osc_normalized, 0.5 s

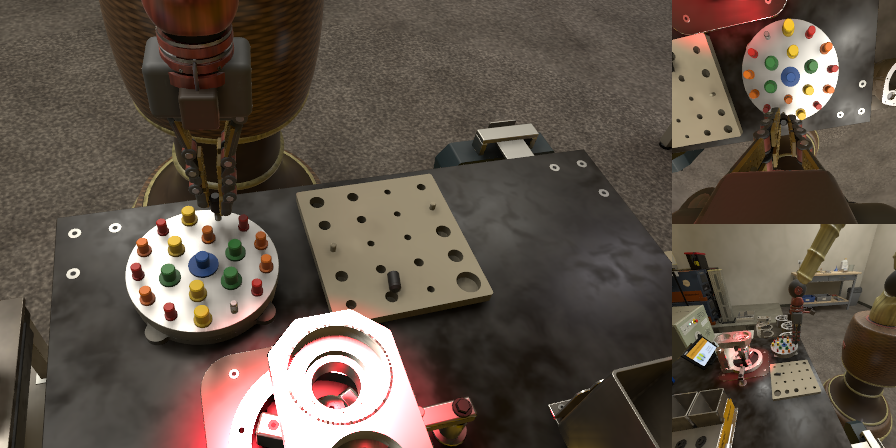R 499 122 82, 0 0 -100, 22 -97 0, 11. Base. Camera 920 265 547, -65 0 -76, -10 99 8

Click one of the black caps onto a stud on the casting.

[0.007, 0.003, -0.093, 0.000, 0.000, 0.000, 1.00, 0.000, 0.000, 0.000]
